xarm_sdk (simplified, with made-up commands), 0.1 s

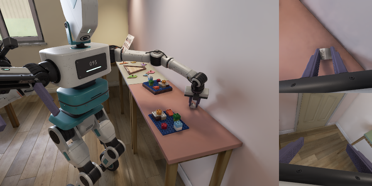R 358 -409 318, 82 -7 -56, 14 -94 31, 128. L 596 397 25, -13 48 -87, 97 25 0, 31. Base. Camera 775 -547 554, -48 76 -44, 85 53 0
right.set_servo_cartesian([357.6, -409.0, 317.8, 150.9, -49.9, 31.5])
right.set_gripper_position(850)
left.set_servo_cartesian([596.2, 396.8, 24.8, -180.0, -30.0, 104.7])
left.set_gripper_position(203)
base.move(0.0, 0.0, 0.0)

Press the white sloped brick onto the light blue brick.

right.set_servo_cartesian([357.4, -409.0, 317.9, 150.9, -49.9, 31.5])
left.set_servo_cartesian([595.0, 387.2, 37.8, -180.0, -30.0, 98.7])
left.set_gripper_position(115)
base.move(0.2, 0.0, 0.0)
